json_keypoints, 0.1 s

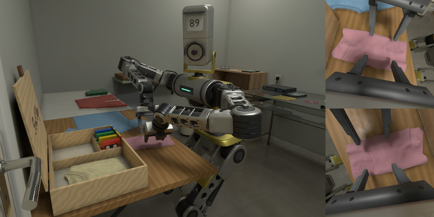R 307 -17 42, 5 28 -96, 98 -18 -1, 67. L 322 75 40, -12 -65 -75, -98 18 0, 66. Base. Camera 696 865 423, -45 -85 -27, -89 46 1
{"right": {"points": [301.1, -51.4, 156.6, 263.9, -9.7, 41.9, 349.1, -24.9, 41.5]}, "left": {"points": [336.1, 152.5, 130.3, 279.5, 82.1, 40.3, 364.3, 66.9, 40.1]}, "base": [0.0, 0.0, 0.000]}

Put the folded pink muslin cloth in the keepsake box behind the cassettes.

{"right": {"points": [319.2, -51.8, 157.7, 281.3, -11.0, 42.6, 368.3, -27.7, 42.1]}, "left": {"points": [357.0, 145.6, 130.3, 298.8, 75.8, 40.3, 385.4, 59.4, 40.2]}, "base": [0.1, 0.0, 0.000]}
